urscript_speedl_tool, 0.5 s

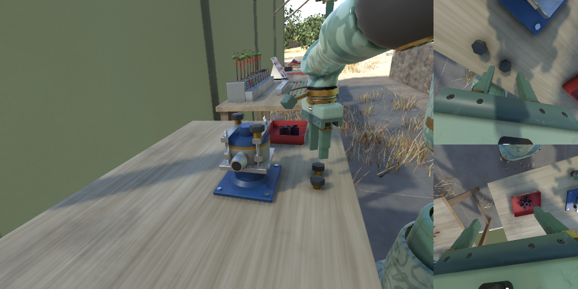R 390 -60 867, 0 100 0, -41 0 -91, 110. L 229 241 521, 0 100 0, -3 0 100, 45. Base. Camera 309, -4 36 93, 99 11 0

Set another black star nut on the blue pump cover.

speedl(in_tool([0.000, 0.000, 0.000, 0.00, 0.00, 0.00]), a=5) # right
rq_move(0) # right
speedl(in_tool([-0.001, 0.000, 0.024, 0.01, -0.01, -0.19]), a=5) # left
rq_move(150) # left
set_base([0.000, 0.000, 0.000])
